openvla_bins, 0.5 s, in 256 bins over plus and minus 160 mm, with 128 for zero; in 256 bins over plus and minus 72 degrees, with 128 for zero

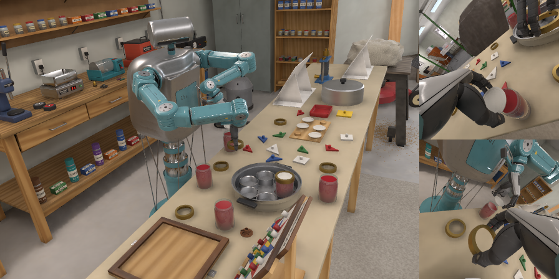R 114 15 1472, 9 89 44, -1 -44 90, 65, tips 17 5 124, 24 86 125, 6 85 125. L 105 -76 1690, 8 89 44, -97 -4 26, 63, tips 15 -7 124, 24 -85 125, 6 -85 125. Base. Camera 818, -8 -89 -44

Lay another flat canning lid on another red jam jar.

128 128 128 128 128 128 134 127 128 128 128 128 128 128 128 128 126 150 125 128 128 128 159 128 128 128 128 128 128 128 128 128 128 128 128
